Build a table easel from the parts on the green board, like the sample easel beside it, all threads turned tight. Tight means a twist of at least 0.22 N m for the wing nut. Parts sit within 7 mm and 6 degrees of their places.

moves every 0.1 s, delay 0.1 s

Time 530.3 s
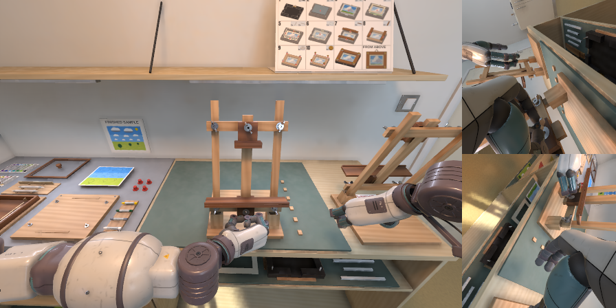C530 R601609342543578545410530533078t521509653i534607655m509607654e675565227 L518617351500526597400500500003t525459633i527426636m508445584e378591293 E500530

hold
L500499506
L500499511499501500500
L500499509
hold
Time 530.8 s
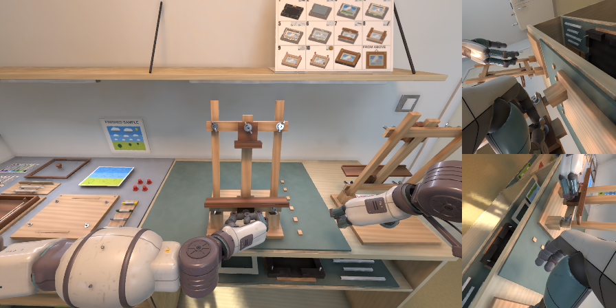C530 R601609342543578545410530533078t521509653i534607655m509607654e675565227 L518616354500526596400500501003t525459633i527426636m508445584e378589293 E500530

hold
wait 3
L499501501501499500500
hold
L501500501
L501500501
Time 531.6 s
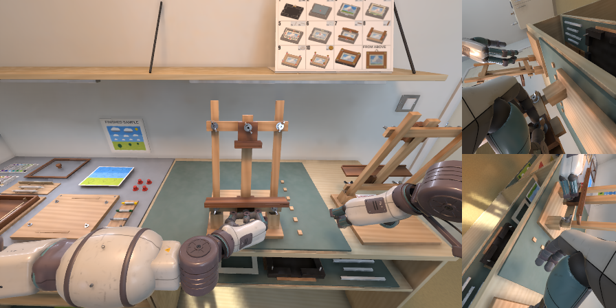C530 R601609342543578545410530533078t521509653i534607655m509607654e675565227 L518616354500526597400500500003t525459633i527426636m508445584e378590293 E500530

L500501501
L499501501
L498500501
Lt500499500i501503499m500500501
L500499501
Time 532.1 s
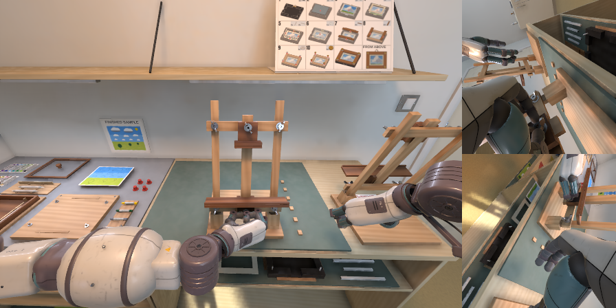C530 R601609342543578545410530533078t521509653i534607655m509607654e675565227 L517617355500526597400500500003t525459633i527426636m508445584e378590293 E500530

L501499501
L502500501
hold
L500501500
L499501501
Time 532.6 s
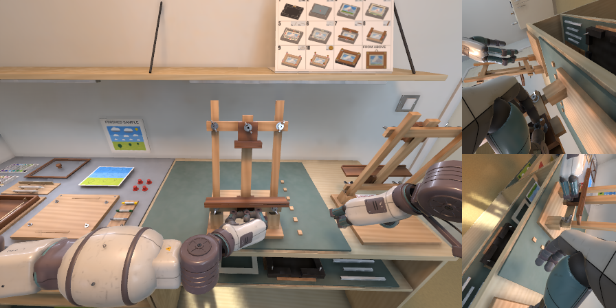C530 R601609342543578545410530533078t521509653i534607655m509607654e675565227 L518616355500526597400500500003t524460634i527427635m508445585e378590293 E500530

hold
hold
L500500501t500497499i500502499
L500500501
L500500501
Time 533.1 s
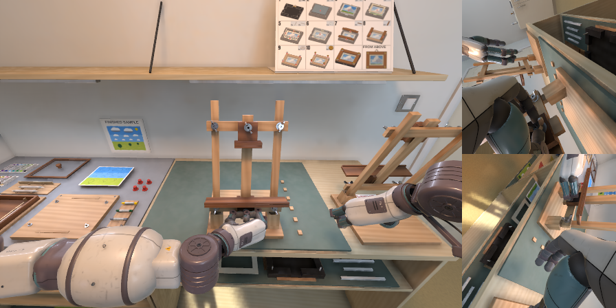C530 R601609342543578545410530533078t521509653i534607655m509607654e675565227 L518617355500526597400500500003t524460634i527427635m508445585e378590293 E500530

hold
hold
L500500501500503510500e502478512
L501500501500506520500
L501499501500507525500
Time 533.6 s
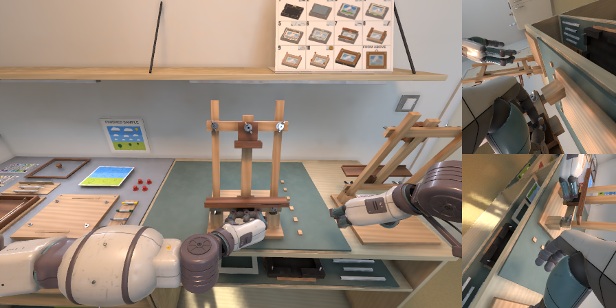C530 R601609342543578545410530533078t521509653i534607655m509607654e675565227 L518617355500526597400495501003t524460634i527427635m508445585e379587295 E500530

L501502500499506524500m500500499
L501500501499503515500t500497498i500503499
L500500501499501506500t500496498m500500498
Lm500500497
hold
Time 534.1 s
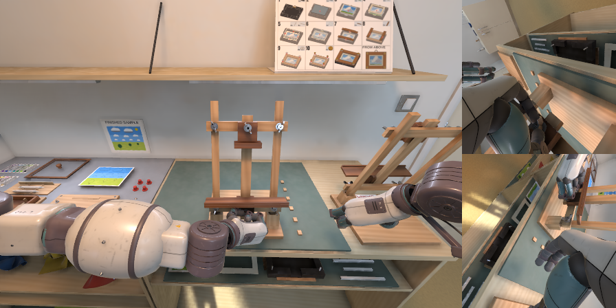C530 R601609342543578545410530533078t521509653i534607655m509607654e675565227 L518617355500525597407464510003t524459633i527427635m508445584e383572304 E500530

Lt500497499
Lt500499500i500501500m500500501
L500500500t500501500i500499500m500500502
hold
Lt500501500i500499500
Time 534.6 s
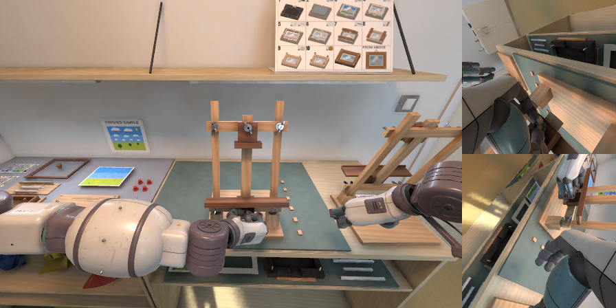C530 R601609342543578545410530533078t521509653i534607655m509607654e675565227 L518617355500525597407464510003t524460633i527427636m508445582e383571305 E500530

Lt500501500i500499500
Lt500504500i499497500
Lt500507500i499492499m500500503
Lt500506500i499492500m500500506
Lt500502500m500500507
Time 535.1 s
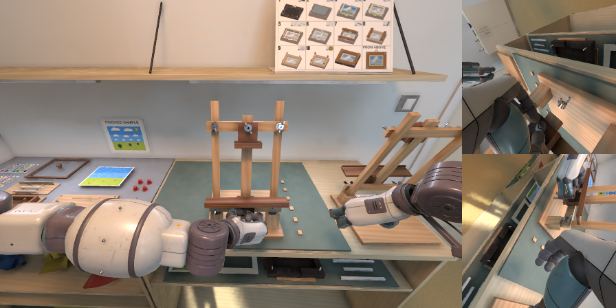C530 R601609342543578545410530533078t521509653i534607655m509607654e675565227 L518617356500525597407464510010t524464633i526423635m508445584e383571305 E500530

Lm500500506
hold
L500500498m500500502
L500497488e501497501
L500494478
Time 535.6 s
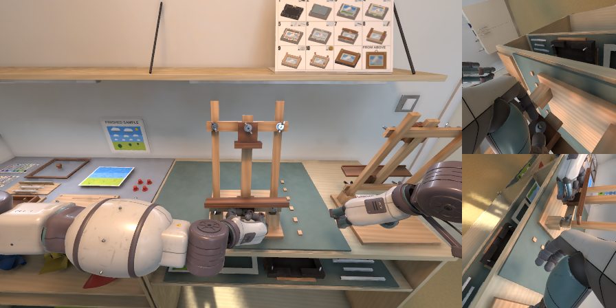C530 R601609342543578545410530533078t521509653i534607655m509607654e675565227 L518617355500525597407464510014t524466633i526417635m508446592e383572305 E500530

L501492473
L500493473
L500495483
hold
hold
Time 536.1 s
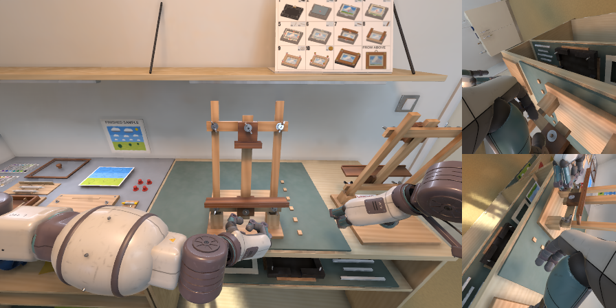C530 R601609342543578545410530533078t521509653i534607655m509607654e675565227 L518614344500525597407464510014t524466633i526417635m508446592e383572304 E500530

hold
hold
hold
hold
hold
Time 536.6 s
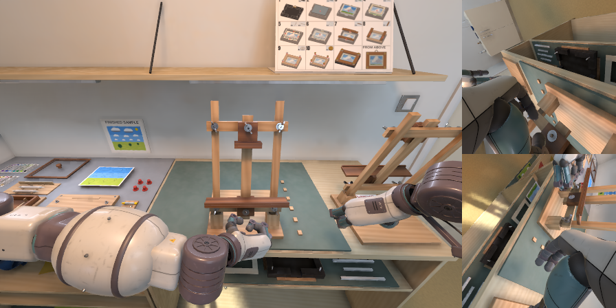C530 R601609342543578545410530533078t521509653i534607655m509607654e675565227 L518614344500525597407464510014t524466633i526417635m508446592e383572304 E500530

hold
hold
hold
hold
hold
B495496500
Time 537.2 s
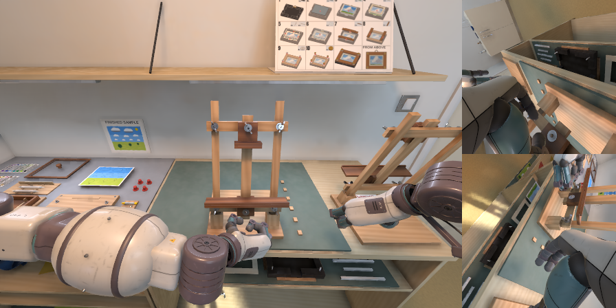C530 R601609342543578545410530533078t521509653i534607655m509607654e675565227 L518614344500525597407464510014t524466633i526417635m508446592e383572304 E500530

B486489500
B475481500
B465475499
B459470499
B457468499
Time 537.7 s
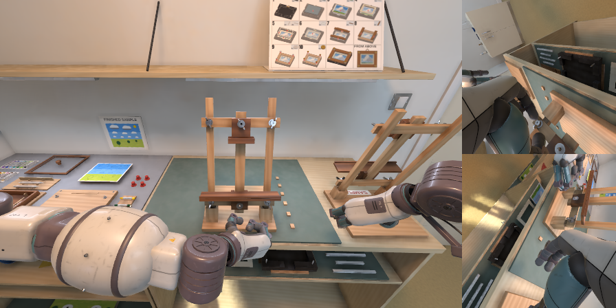C530 R601609341543578545411530533078t521509653i534607655m509607654e675565226 L518614343500526597407464510014t524466633i526417635m508446592e383572303 E500530

B458469500
B463472500
B470477500
B480485499
B491493499
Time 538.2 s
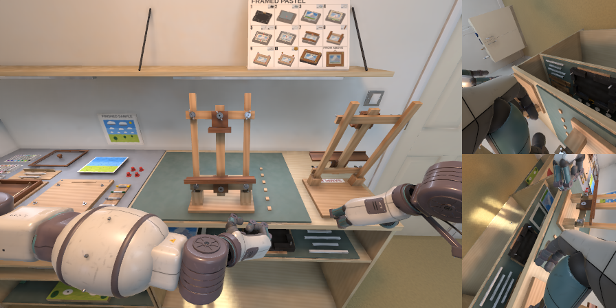C530 R601609342542578545410529533078t521509653i534607655m509607654e674565228 L518614344500525597407464510014t524466633i526417635m508446592e382572305 E500530

hold
hold
L499501502499500500500
hold
hold
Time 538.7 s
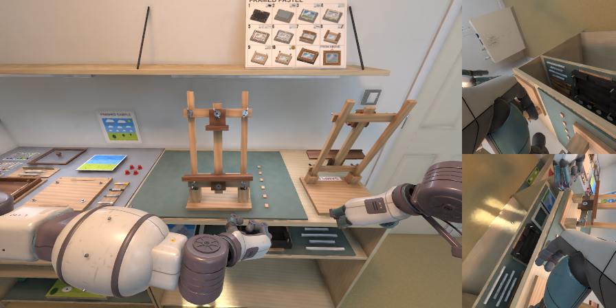C530 R601609341543578545410530533078t521509653i534607655m509607654e675565226 L518614343500526597407464510014t524466633i526417635m508446592e384572304 E500530

hold
hold
hold
R500501500 L500501500
R500506499e500504500 L500505499e498519496
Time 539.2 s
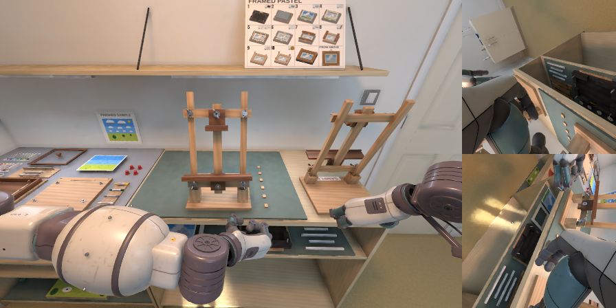C530 R601609342543578545410530533078t521509653i534607655m509607654e675565227 L518614343500526597407464510014t524466633i526417635m508446592e383572304 E500530

R500512499e500510501 L500512499e497537492
R500518500499500500500e501515501 L500520499499500500500e497547491
R500520501e501516501 L500521500e499548492
R500525500e501518501 L500526500e499552491
R500527500e501519500 L500527500e500552490
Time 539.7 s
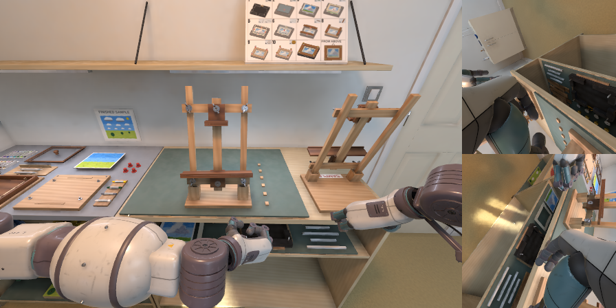C530 R601610339543579544410530533078t521509653i534607655m509607654e675564225 L518615341500527596407464510014t524466633i526417635m508446592e382583299 E500530

R501523500e501517500 L500523500e501544493
R500520500e501516500 L500520500e501538495
R500519500e501515501 L500519500e501536496
R500521500e501516501 L500520500e502536496
R500521500e501517501 L500521500e502536496
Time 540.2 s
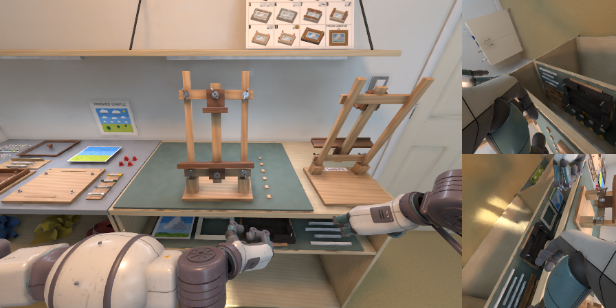C530 R601610335543579544410530533078t521509653i534607655m509607654e676561222 L518615337500527596407464510014t524466633i526417635m508446592e382593292 E500530

R500522500e501517500 L500523500e502537494
R500521500e501515500 L500522500e502535495
R500520500e501515501 L500520500e502534496
R500522500e501516501 L500521500e503535495
R500522500e501515501 L500522500e503535495
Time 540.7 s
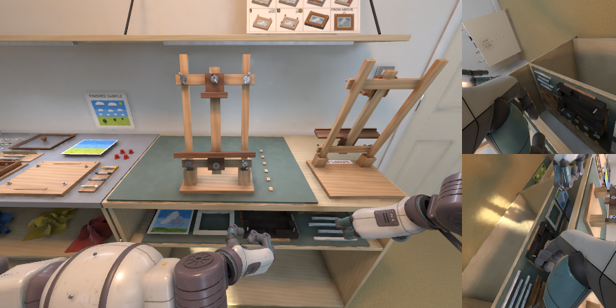C530 R601609333543579545410530533078t521509653i534607655m509607654e676557219 L518614334500527596407464510014t524466633i526417635m508446592e383600286 E500530

R500523501e501514501 L500523500e503536494
R500522501e501513501 L500523500e503536494
R500521500e501512501 L500521500e503536494
R500521500e501510500 L500521500e504536494
R500519500e501508501 L500520500e505537494
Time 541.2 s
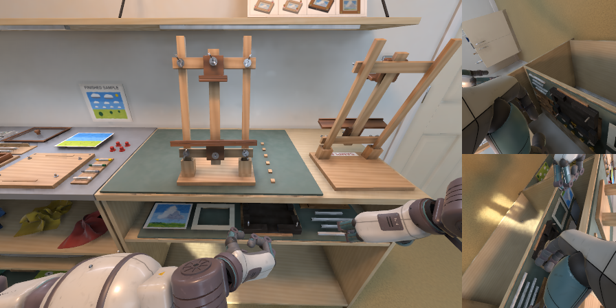C530 R601609330543579545410530533078t521509653i534607655m509607654e677553217 L518614331500527596407464510014t524466633i526417635m508446592e384607280 E500530

R500515500e501504501 L500515500501500500500e506535496
R500509500e501500500 L500509500e506528496
R500503500501500500500e501498499 Le505518494
R500500500e500498499 L500500500
hold
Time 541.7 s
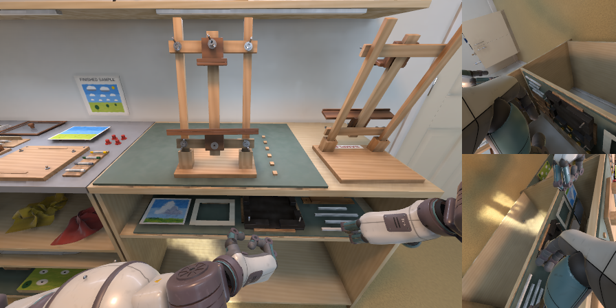C530 R601606327543578545410530533078t521509653i534607655m509607654e677545214 L518611329500526596407464510014t524466633i526417635m508446592e387613275 E500530

hold
hold
hold
R500503500 L500503500e502507498
R500508500e500504501 L500507500e504516495
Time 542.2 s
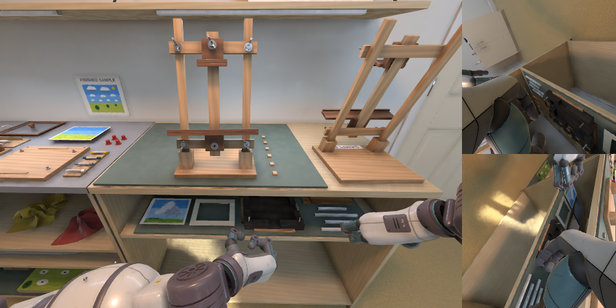C530 R601607327543578545410530533078t521509653i534607655m509607654e677545214 L518611329500526597407464510014t524466633i526417635m508446592e387614275 E500530

R500513500499500500500e500504502 L500513500e504523495
R500517500e500502503 L500517500e505527496
R501520500e500499503 L500522500e505533496
R500526499e500497504 L500525500500500500500e505536495
R500528501e499498505 L500529500e505537494
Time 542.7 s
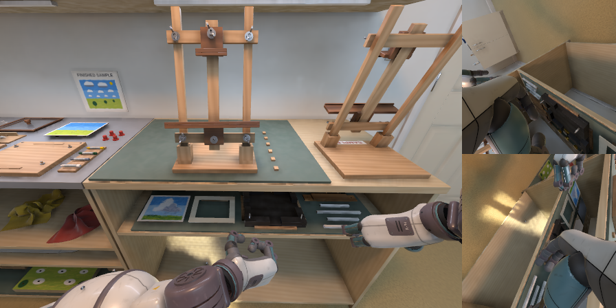C530 R601607325543579544410530533078t521509653i534607655m509607654e677540213 L518611327500526596407464510014t524466633i526417635m508446592e388618270 E500530

R500530500e498499507 L500530500e504536495
R500525501e498496506 L500526500e504534498
R500521500e497494506 L500522501e505532501
R500521500e496496506 L500523501499500500500e504531501
R500523500e496500505 L500529501e503530500
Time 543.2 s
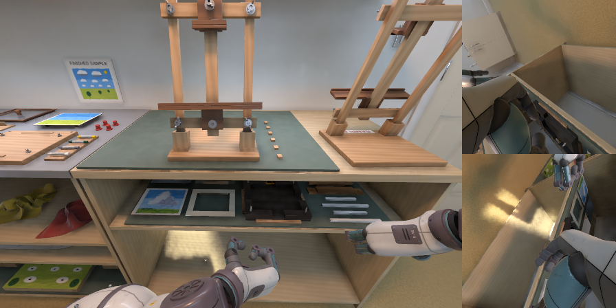C530 R601607321543579545411530533078t521509653i534607655m509607654e677524212 L518611322500527596407464510014t524466633i526417635m508446592e390623264 E500530

R500524500e496503505 L500533501498500500500e501530500
R500523500e496504505 L500535501498500500500e501531500
R501522500e496504505 L500534501498500500500e501530500
R500521500e495504504 L500532501498500500500e502529501
R500520500e495505504 L500531501497500500500e502528502
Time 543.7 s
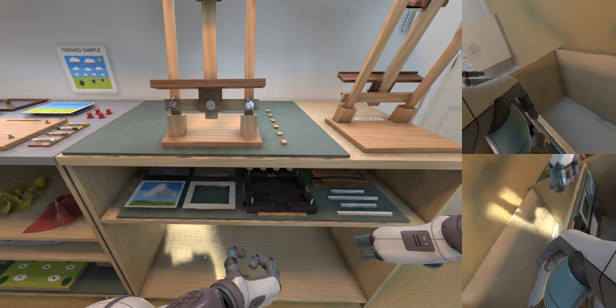C530 R601605316543579545410530533078t521509653i534607655m509607654e674511210 L518614318500530595407464512014t524466633i526417635m508446592e391625259 E500530

R500521500e495506504 L500532501e501528502
R501522500e495508504 L500533502498500500500e501528501
R501522500e495508504 L500531502498500500500e501527501
R500521500e496508504 L500529502498500500500e501526502
R500520500e495508503 L500526502e501525503
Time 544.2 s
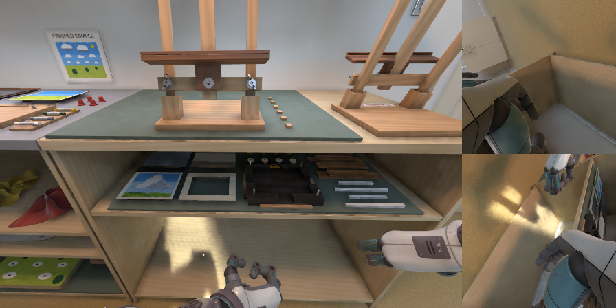C530 R601602312543578545410530533078t521509653i534607655m509607654e672501207 L518618314500534594407465513014t524466633i526417635m508446592e391626255 E500530

R500520500e496509503 L500525502499500500500e501524503
R500520500e496509503 L500523502499500500500e501522503
R500520499e497510504 L500521502e501520503
R500518499e497508503 L500516502499500500500e502518504
R500515500e496505503 L500511502e503515506
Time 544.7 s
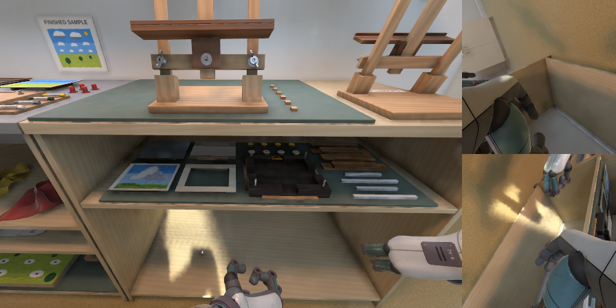C530 R601601308543578545410530533078t521509653i534607655m509607654e670494205 L518619312500535593407465514014t524466633i526417635m508446592e391627253 E500530

R500510500e497502503 L500507501e502509505
R500506500e498499503
Re499498503
hold
hold
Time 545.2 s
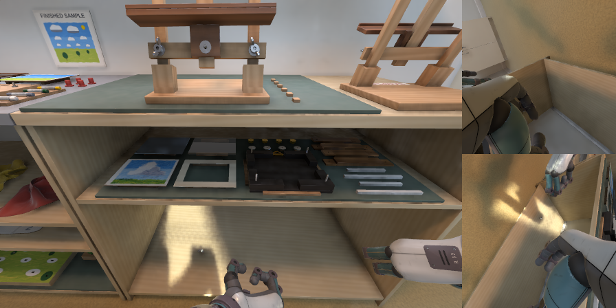C530 R601602307543578545410530533078t521509653i534607655m509607654e668490206 L518618311500536593407465514014t524466633i526417635m508446592e391626254 E500530

hold
L499502502t500501500
L494509508498498497500t500504500i500497500
L488517515495496494500
L483523522492495490500
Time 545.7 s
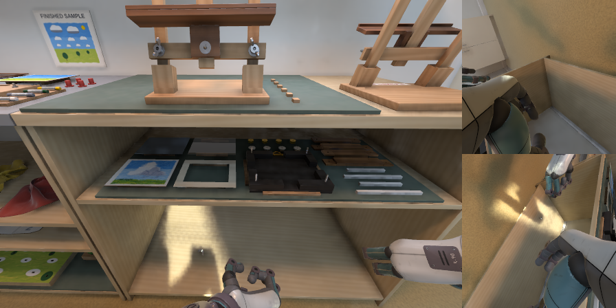C530 R601602307543578545410530533078t521509653i534607655m509607654e668491206 L516621314500538592406468513017t524468633i526416635m508446592e390626252 E500530

L479527525490494488500t500501500
L478528526489493487500
L478527526490492488500
L479527526490491488500
L480527525490491488500
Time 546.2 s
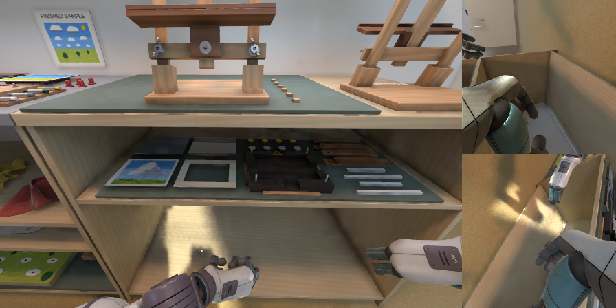C530 R601602307543578545410530533078t521509653i534607655m509607654e668491206 L505635327498555583401491504019t524469633i526414635m508446592e380623243 E500530

L480526525490491489500
L480526526490490489500
L481526527490490489500
L481527526490490489500
L481527526490489490500
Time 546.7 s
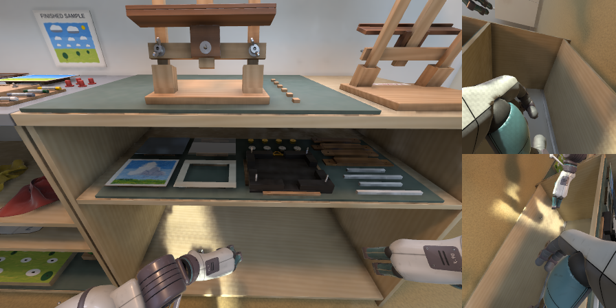C530 R601602307543578545410530533078t521509653i534607655m509607654e668491206 L495650340497571570402511485020t524469633i526414635m508446592e377624237 E500530

L482526527490488491500
L482526527490488491500
L482527526490488491500
L482527526490488492500
L483527527490488492500
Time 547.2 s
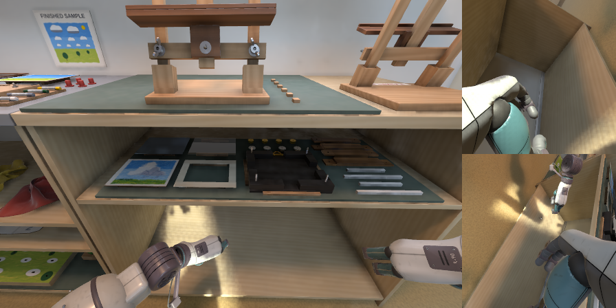C530 R601602307543578545410530533078t521509653i534607655m509607654e668491206 L485665354497584554410522461020t524469633i526414635m508446592e381627237 E500530

L482527528491487493500
L483528526490487493500
L483528526490486494500
L483527527490486495500
L484527527490486495500
